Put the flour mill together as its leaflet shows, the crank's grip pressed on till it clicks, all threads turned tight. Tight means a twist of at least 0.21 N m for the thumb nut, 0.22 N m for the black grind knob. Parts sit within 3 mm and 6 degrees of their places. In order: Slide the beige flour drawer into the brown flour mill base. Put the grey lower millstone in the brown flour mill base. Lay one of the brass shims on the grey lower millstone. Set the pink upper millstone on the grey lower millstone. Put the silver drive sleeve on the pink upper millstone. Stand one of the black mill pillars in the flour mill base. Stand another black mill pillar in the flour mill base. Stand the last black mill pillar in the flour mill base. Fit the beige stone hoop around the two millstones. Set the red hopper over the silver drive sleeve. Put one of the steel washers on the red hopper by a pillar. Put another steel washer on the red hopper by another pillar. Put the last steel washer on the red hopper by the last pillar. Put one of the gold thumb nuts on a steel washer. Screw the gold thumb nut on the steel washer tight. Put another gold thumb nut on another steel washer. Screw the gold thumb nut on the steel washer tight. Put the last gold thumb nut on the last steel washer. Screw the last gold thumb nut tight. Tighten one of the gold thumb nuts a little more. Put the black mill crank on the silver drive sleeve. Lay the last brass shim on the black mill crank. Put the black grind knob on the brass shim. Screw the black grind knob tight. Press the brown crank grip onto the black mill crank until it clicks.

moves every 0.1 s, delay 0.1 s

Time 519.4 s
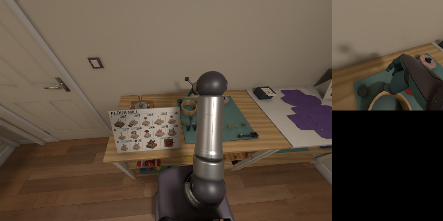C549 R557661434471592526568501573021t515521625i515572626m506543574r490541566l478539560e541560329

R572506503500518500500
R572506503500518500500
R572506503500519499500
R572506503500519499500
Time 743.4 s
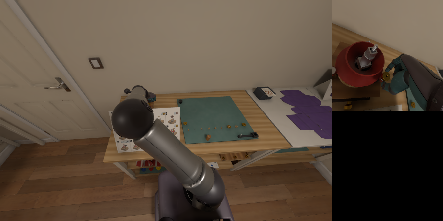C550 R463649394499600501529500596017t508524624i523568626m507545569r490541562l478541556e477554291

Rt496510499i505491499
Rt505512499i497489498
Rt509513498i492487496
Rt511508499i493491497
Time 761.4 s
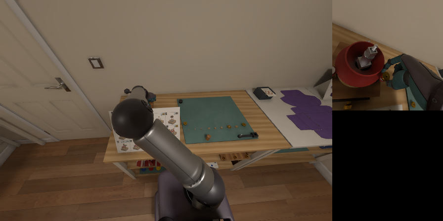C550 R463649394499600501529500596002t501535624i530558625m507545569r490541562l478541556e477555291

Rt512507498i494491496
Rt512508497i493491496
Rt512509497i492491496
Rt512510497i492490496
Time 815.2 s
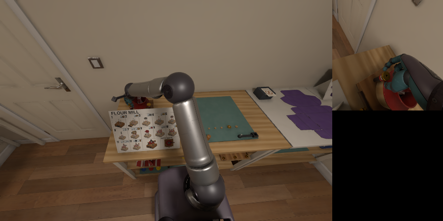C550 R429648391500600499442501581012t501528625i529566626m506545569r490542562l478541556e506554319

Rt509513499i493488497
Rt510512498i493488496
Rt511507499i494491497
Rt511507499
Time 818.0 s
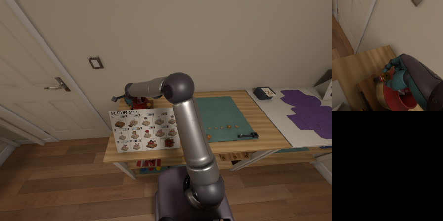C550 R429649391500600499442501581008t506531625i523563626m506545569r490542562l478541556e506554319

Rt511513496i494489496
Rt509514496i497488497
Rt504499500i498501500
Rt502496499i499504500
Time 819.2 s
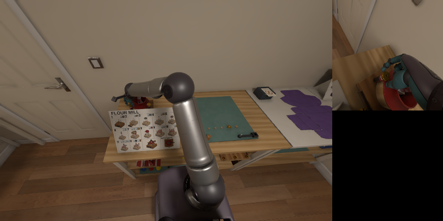C550 R429649391500600499442501581005t498533625i532561625m506545569r490542562l478541556e506554319

Rt512508500i494491498
Rt511507500
Rt511507499i494492497
Rt511508498i493492496
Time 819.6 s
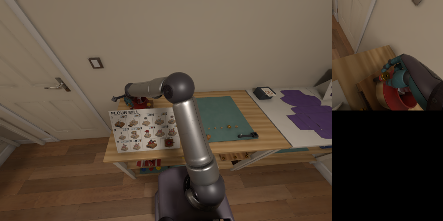C550 R429648391500600499442501581003t502534625i529560626m506545569r490542562l478541556e506554319

Rt512509497i493491496
Rt512510497i493491496
Rt512511496i493490496
Rt511512496i494489496
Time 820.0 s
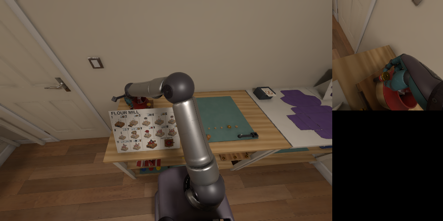C550 R429649391500600499442501581008t507531625i523564626m506545569r490542562l478541556e506554319

Rt510513496
Rt504500500i497500500
Rt503497499i499503500
Rt501496499i499505500
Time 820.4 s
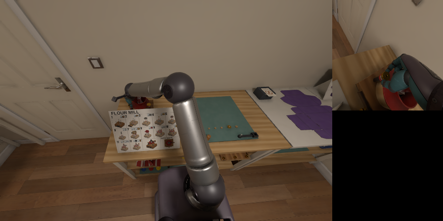C550 R429649391500600499442501581012t515529625i515566626m506545569r490542562l478541556e506554319

Rt498497499i502503499
Rt491499500i508501500
Rt485504500i514496500
Rt484508500i515493500
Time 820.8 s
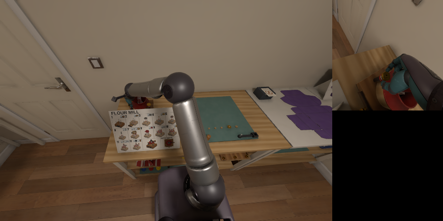C550 R429649391500600499442501581017t513525624i517570625m506545569r490542562l478541556e506554319

Rt490509500i509492500
Rt500510500i501490499
Rt508512499i495488497
Rt511512499i493487497
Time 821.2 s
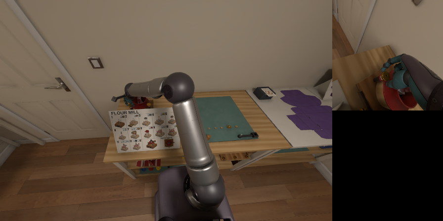C550 R429649391500600499442501581004t498534624i531561625m506545569r490542562l478541556e506554319

Rt511508499i494491497
R501499499t511507499i494491497
Rt511507498i493492496
Rt512508498i493492496
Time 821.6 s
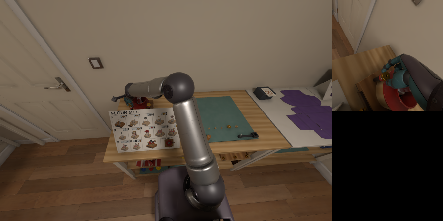C550 R429649391500600499442501581004t502534624i528560626m506545569r490542562l478541556e506554319

Rt513509497i493491496
Rt513510497i493490496
Rt513511496i494489496
Rt512513496i495488496
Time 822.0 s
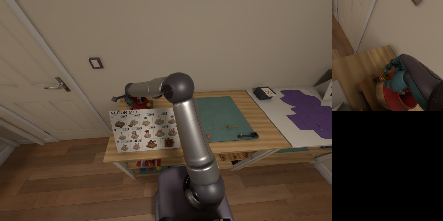C550 R429649391500600499442501581009t507530624i522564626m506545569r490542562l478541556e506554319

hold
Rt504499500i498501500
Rt502496500i499504500
Rt500496500i500504500
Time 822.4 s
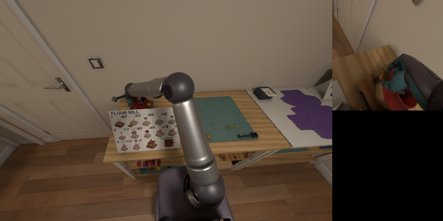C550 R429649391500600499442501581012t516528625i515566625m506545569r490542562l478541556e506554319

Rt494498500i505502500
Rt487502500i512498500
Rt483507500i515494500
Rt487509500i512492500
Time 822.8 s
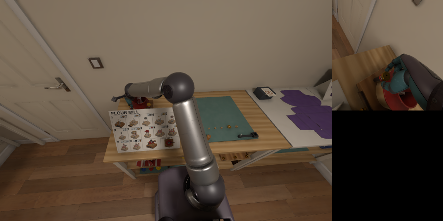C550 R429649391500600499442501581017t510525625i520570626m506545569r490542562l478541556e506554319

Rt496510499i504491499
Rt506512499i497489498
Rt510513498i493487496
Rt511507500i494491498
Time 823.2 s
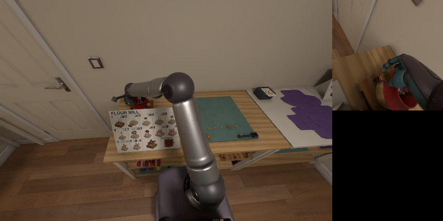C550 R429649391500600499442501581002t500536624i530560625m506545569r490542562l478541556e506554319

Rt511506499
Rt511506499i494492497
Rt512507498i494492496
Rt512508498i493491496
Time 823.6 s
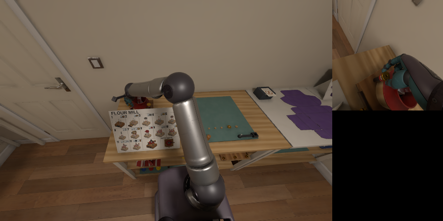C550 R429649391500600499442501581004t503534625i528560626m506545569r490542562l478541556e506554319

Rt513510497i493491496
Rt512511496i493490496
Rt511512496i494489496
Rt510513496
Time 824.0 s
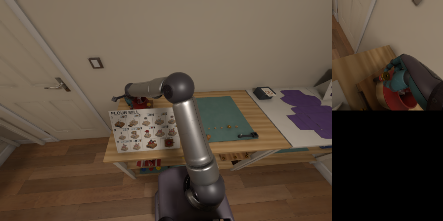C550 R429649391500600499442501581010t509530625i520565626m506545569r490542562l478541556e506554319

Rt504500500i497501500
Rt503497500i499504500
Rt501496499i499505500
Rt497497500i503503500
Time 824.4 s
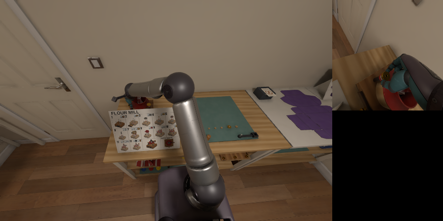C550 R429649391500600499442501581015t516527625i515568626m506545569r490542562l478541556e506554319

Rt490500500i510500500
Rt484505500i515495500
Rt484508500i514492500
Rt492509499i508491499
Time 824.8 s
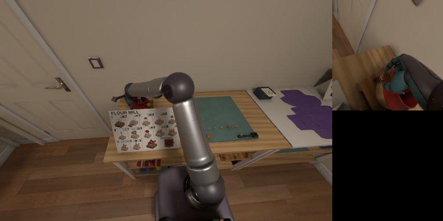C550 R429649391500600499442501581016t507526625i524569626m506545569r490542562l478541556e506554319

Rt502511499i500490498
Rt509513499i494488497
Rt510512499i493488497
R501499499t511507500i494491498
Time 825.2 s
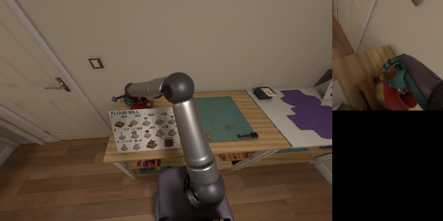C550 R429649391500600499442501581001t500536624i530559625m506545569r490542562l478541556e506554319

Rt512507499i494492497
Rt512507498i493492496
Rt513508497i493492496
Rt513509497i493491496
